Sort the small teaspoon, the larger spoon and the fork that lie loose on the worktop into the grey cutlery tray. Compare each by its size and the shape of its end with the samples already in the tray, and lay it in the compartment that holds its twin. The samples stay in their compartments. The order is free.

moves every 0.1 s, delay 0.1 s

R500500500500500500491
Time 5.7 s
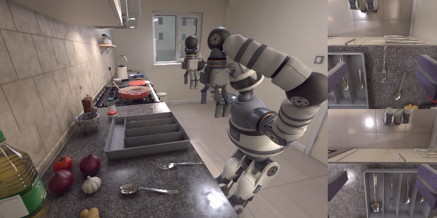C522 R542550464500600500519500402120e565524518 L547551377500600500519500402120e598526347

R498502502500498500500
R494504506501495499481
R488507511502491498500
R484509514503488498472e497504503
R481511517503485498500e500502504
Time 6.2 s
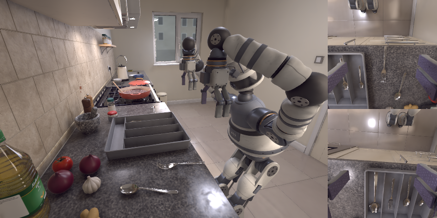C522 R539552467502600502528501404107e564526519 L547551377500600500519500402120e598526347

R479512520504483498487e500502504
R477513522504481498500e497504503
R477514521504481498490e496504502
R476515521504481498500e495505502
R476514521504481498491e495504501
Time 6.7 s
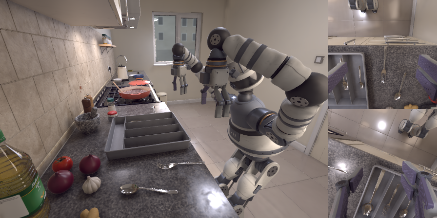C522 R529558476504600508554505416073e562528521 L547552377500600500519500402120e598526347

R476514522504481498500e493505500
R476514522504481498491e492506500
R477514521505482498500
R477514522505481498490
R476514522504481498500
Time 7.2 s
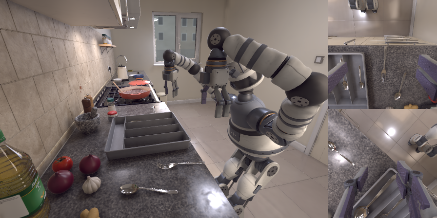C522 R515565487505598518581507442052e559531521 L547551377500600500519500402120e598526347

R476514522504481498491
R476514521504481498500
R476514521504481498500
R476514521505481498500
R476514521505481498500
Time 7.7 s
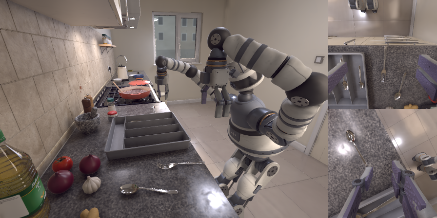C522 R504572497503597524595505469036e554536521 L547551377500600500519500402120e598526347

R476514521504481498500
R475514521504481498500
R476517522504481498500
R476522524504482499500
R482527522503486499500e495516511
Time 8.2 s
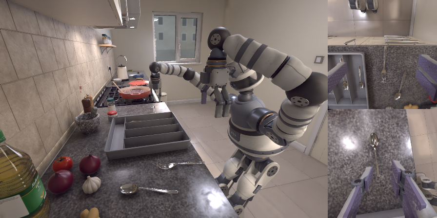C522 R490581509498595532600500506036e550541521 L547551377500600500519500402120e598526347

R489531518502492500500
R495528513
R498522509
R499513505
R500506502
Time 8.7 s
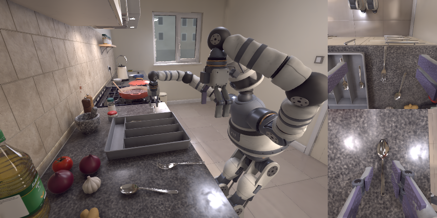C522 R485594517495594534599500516036e549548527 L548551377500600500519500402120e598526347

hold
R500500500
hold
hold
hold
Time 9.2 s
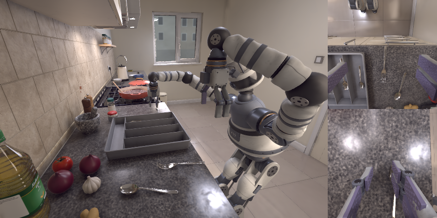C522 R485595517495594534599500516036e549548527 L547551377500600500519500402120e598526347

R500499499
R503494496
R506490490
R512491480
R517495472
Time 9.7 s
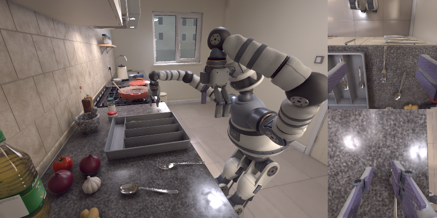C522 R487592514494594534599500516036e549547527 L547551377500600500519500402120e598526347

R519499470e501496498
R517502473
R512507484
R506510495
R502509501
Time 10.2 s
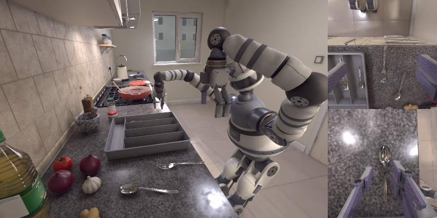C522 R495593503494594534599501516036e550545526 L547551377500600500519500402120e598526347

R500504501
hold
hold
R500501500500500500489
R500503499
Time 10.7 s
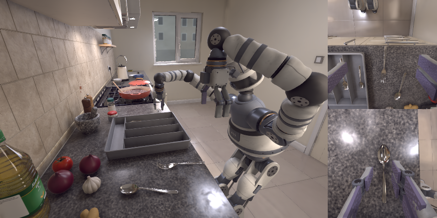C522 R495595503495594534599500516036e550545527 L547551377500600500519500402120e598526347

R501504498
R502505498
R502505499500499500500
R501505499
R501504498
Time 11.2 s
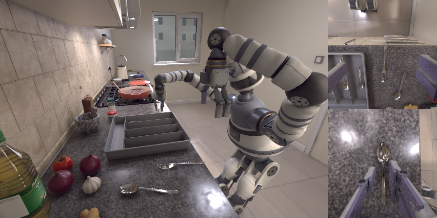C522 R496597502494594534599500517025e550546527 L547551377500600500519500402120e598526347

R501504498
R502504498500499500500
R502505498
R501505499
R500505500
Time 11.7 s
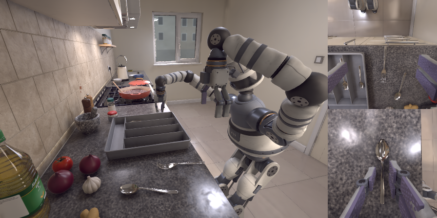C522 R497599501494594534598500517025e550546528 L547551377500600500519500402120e598526347

R500505500
R500505500
R500505500
R500506500
R500500500
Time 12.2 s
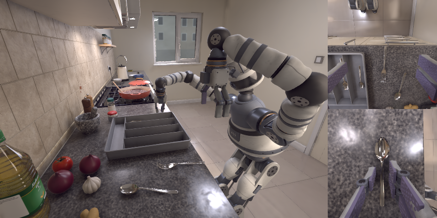C522 R497602501494594534598500517025e550547528 L548551377500600500519500402120e598526347

hold
hold
hold
hold
hold
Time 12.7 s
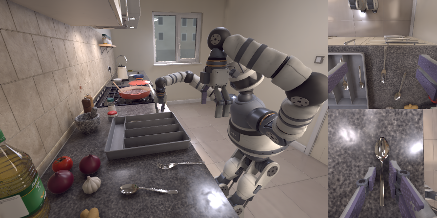C522 R497602501494594534598500517025e550547528 L548551377500600500519500402120e598526347

R500502500500499500481
R500503500
hold
hold
hold
hold
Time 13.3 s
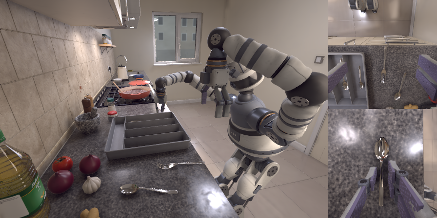C522 R497602501494594534598500518013e550547528 L548551377500600500519500402120e598526347

R499502500
hold
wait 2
R499495499
R499486498
R500474496
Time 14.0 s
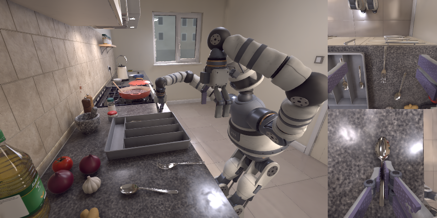C522 R497601501494594534598500518006e550547528 L547551377500600500519500402120e598526347

R501467493500499500500
R502464485500495500500
R503466475500490500500e500486483
R503477467500486500500e498491483
R503490463500483500500
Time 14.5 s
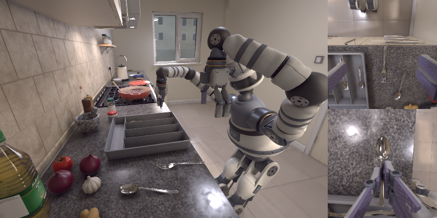C522 R498584493490594533596500527006e551540522 L548551377500600500519500402120e598526347

R503498461500481500500
R504498461500481500500
R504498461500481500500
R504498461500480500500e495498483
R503498461500480500500
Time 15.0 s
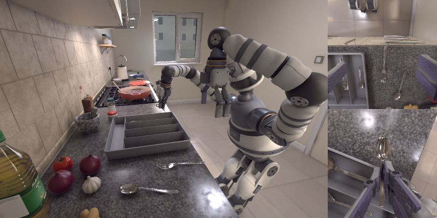C522 R500582473480594528582500557006e550537513 L548551377500600500519500402120e598526347

R503498461499481499500
R504499461499481499500
R504499461499481500500
R503500461500481501500e496501481
R503501461500481500500
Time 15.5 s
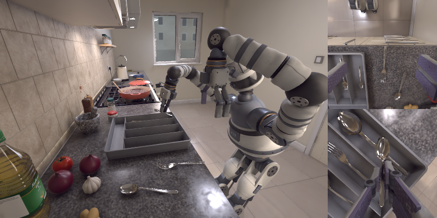C522 R503581453472594520557500582006e548536503 L547551377500600500519500402120e598526347

R504503461499481500500
R504504461499481500500
R504503461499481500500
R504503461499481500500e496506479
R504504460499481500500
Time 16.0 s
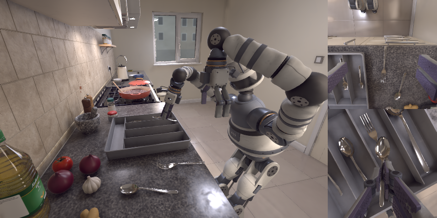C522 R506583433468594510527499596006e547536491 L547551377500600500519500402120e598526347

R504504461500481500500
R503503462500481501500
R503503463499482501500
R503503468499484500500
R503503472499486500500
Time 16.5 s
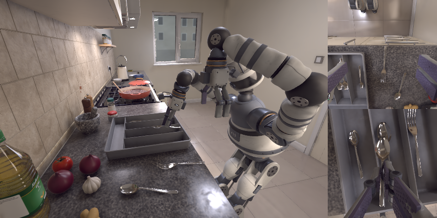C522 R508584415466594500497499600006e547539479 L548551377500600500519500402120e598526347

R502502479499490501500e498507487
R501501485499492501500
R501501492
hold
hold
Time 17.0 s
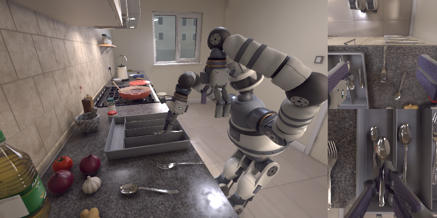C522 R509586405467594493480500598006e547542473 L547551377500600500519500402120e598526347

R499499501
R499500501
R498506500
R497513499
R496520500
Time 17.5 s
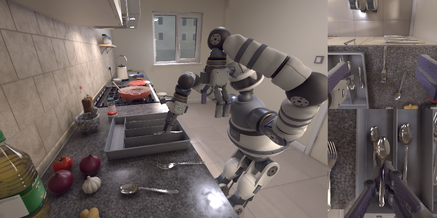C522 R509587405466594493480500598006e547542473 L548551377500600500519500402120e598526347

R495524500
R495524500
R495521499
R497516499
R498511500500500500509
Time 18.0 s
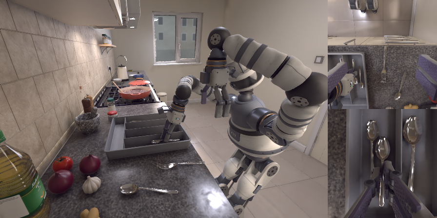C522 R506598405466594493480500598006e544547474 L547551377500600500519500402120e598526347

R499506500
hold
hold
hold
hold
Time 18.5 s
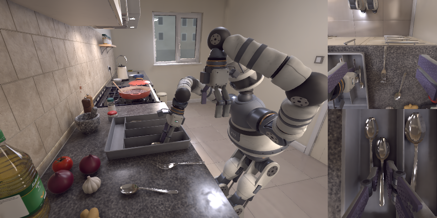C522 R506601405466594493480500598015e544548474 L547551377500600500519500402120e598526347

hold
hold
R502490501 L500500500500511500500
R504479501e503494500 L500500500500524500500
R507467502 L500500500500538500500e498502499
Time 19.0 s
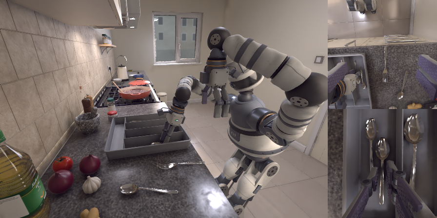C522 R506599405466594493480500598015e544547474 L547551377500600500514500401120e598526347

R508462505500500500510 L500500500500547500500
R510461518 L500500500500551500500e501499500
R511465532500499500524 L500500500500551500500
R511474546500498501500 L500500501500552500500e502499501
R510484552500498501530 L500500500500552500500e501499501
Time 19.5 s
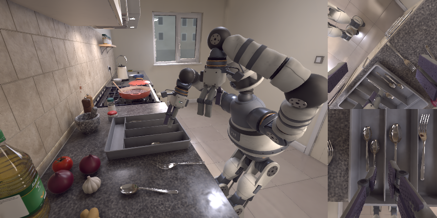C522 R510581412466594493480500598022e547539481 L548551377500600500439500421120e597527346

R510489556501498501500 L500500500500552500500e502499501
R510488556501497500515 L500499500500552501500
R510490557501497500500 L500500500500552500500e500500500
R509489556500498500516e512505552 L500500500499549500486
R509489556501498500500e514509549 L497504499499536501500e501500499
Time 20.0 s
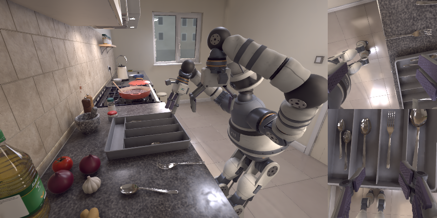C522 R515574439464593490475500597065e550536510 L547551377500600501400500502120e597527346

R509489557501498500517e517511547 L494510498498522502472
R510489556501498500500e520512545 L493513497498515503500
R510489556501498500516e521514542 L492515497497515504460
R510489555501498500500 L490516497497517504466
R509490554501498500512 L489518497497518504473
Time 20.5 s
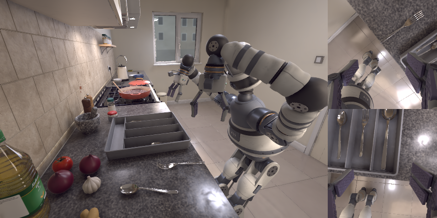C522 R519567471462592488470501596106e558542534 L544557376495600497413498549079e597529344

R508491548501498500500 L489517496497518504500
R507492542501498500506 L490518496497518505482
R506494532 L490518496497518504500
R504496523501499500500 L489518497497518504483
R502498513 L489517497497519504500
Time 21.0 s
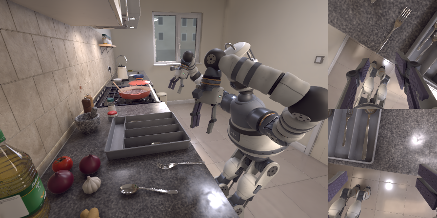C522 R522563492462591486467500594120e568549549 L539566374487599494433496574047e596534339

L489517496497519504500
L490517496497518504500
L489518496497518505500e498514489
L490518497497518505500
L489519497497518504500
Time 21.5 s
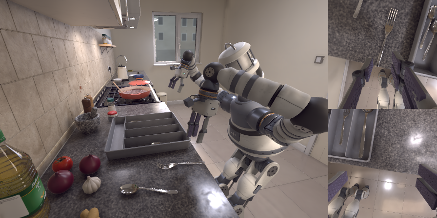C522 R523562494462591487467500594120e569550550 L533575372478597494462497592036e595539335

R500501500 L488523497497518504500
L486528497497516504500
L486531497498510503500
L487531498500505501500
L489526499
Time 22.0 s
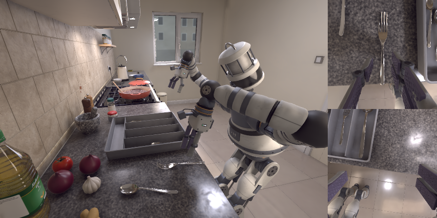C522 R523563494462592487467500594120e569550550 L527587371471596495485500599036e594546331

L492519499
L496510500
hold
hold
hold
L499504499500500500489e498505499
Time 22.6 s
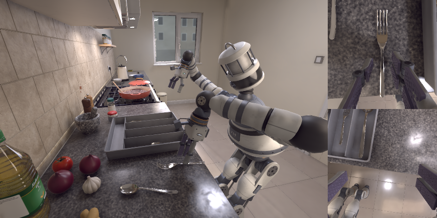C522 R523563494462592487467500594120e569550550 L524596370471596496487500599036e592549330

L498508500
L498512500
L497511500
L498510500
L498507500500500500482
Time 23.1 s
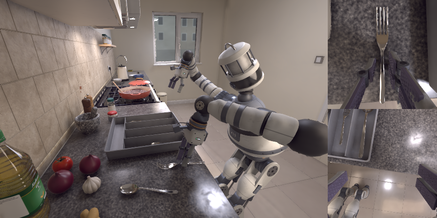C522 R523563494462592487467500594120e569550550 L523601370471596496487500599025e591552329

L499505500
L500504500
hold
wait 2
L501496500
L502489500
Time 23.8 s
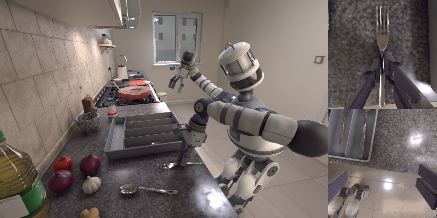C522 R523563494462592487467500594120e569550550 L522602370471596496487500599007e591552329

L504477501
L504469502
L502464510
L498465521e491483517
L493475535501500500500e482485524
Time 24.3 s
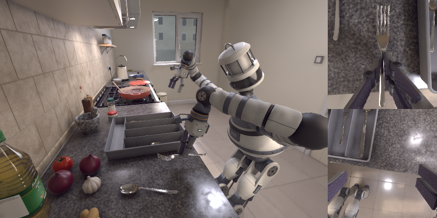C522 R523563494462592487467500594120e569550550 L524592371471596496487500599007e592547332

L488487544e477486530
L485495550501500500500e474489535
L484496551501499501500e475490537
L484498551502499501500e477493538
L484497551e479494540
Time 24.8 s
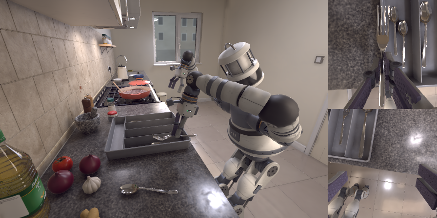C522 R523563494462592487467500594120e569550550 L517582393472596497486499599007e580540347

L484501551502500501500
L483501552502500501500
L484504551502499501500
L484506551
L484506549502500502500e487509545
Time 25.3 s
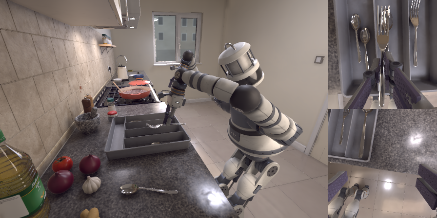C522 R523563494462592487467500594120e569550550 L509582419472596499485496599007e569538370

L485506547502500502500e489512544
L486505541
L488503534502500501500
L491504525
L493503518
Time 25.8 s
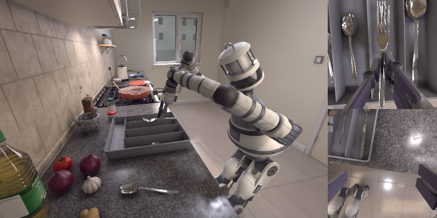C522 R523563494462592487467500594120e569550550 L501585441471596501485494599007e564544393

L496501510
hold
hold
L499500499500499501500
hold
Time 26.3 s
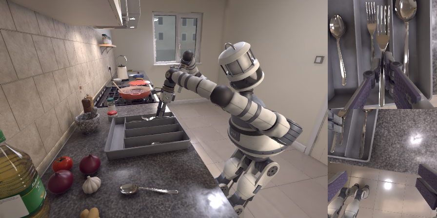C522 R523563494462592487467500594120e569550550 L499586446471596502485493599007e564546399

hold
L499506500
L497513500
L496520500
L495523499
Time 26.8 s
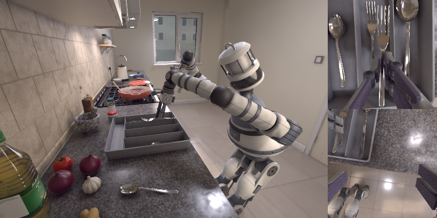C522 R523563494462592487467500594120e569550550 L498588446470595502484493598007e563546399

L495524499500499500500
L495521499
L497516499
L498510499501500500508
L499505500
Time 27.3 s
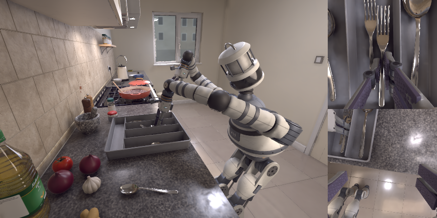C522 R523563494462592487467500594120e569550550 L496599446470595501483493598007e561550397

L500502500500500500500
hold
L500500500
hold
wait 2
L502490500
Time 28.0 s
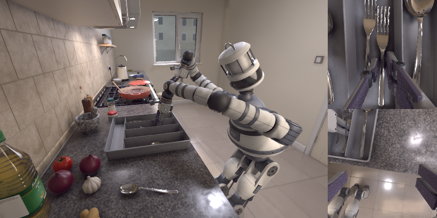C522 R523563494462592487467500594120e569550550 L496600445470595502483493598015e561551397

L504479500e503494502
L506467499e506489503
L507463495500500500503e507486501
L506465479499501501500e507482484
L504475462499502501504
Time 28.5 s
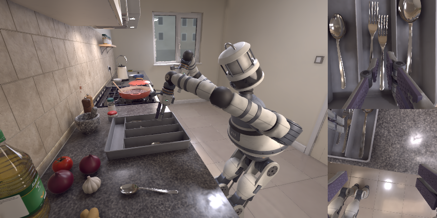C522 R523562494462592487467500594120e569550550 L499587444470595502483493598015e563546397

L500486449499503501500
L499494443499503501500
L498501441499503501500
L498501441499503501505e507502450
L497501442498503501500e509506454
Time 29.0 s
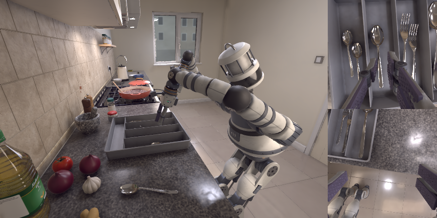C522 R523563494462592487467500594120e569550550 L499582417467594502489494599022e567540374

L498501442498503501500
L498502442498503501500
L498501442498503501505
L498501441498503501500e514510466
L498501442498503501500
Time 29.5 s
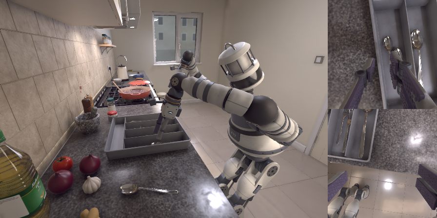C522 R523563494462592487467500594120e569550550 L499582388465593502495496600029e574543352

L498501442499503501500
L497500443499503501504
L497500443498503501500
L497502443498503502500
L496506445498503502503e508512484
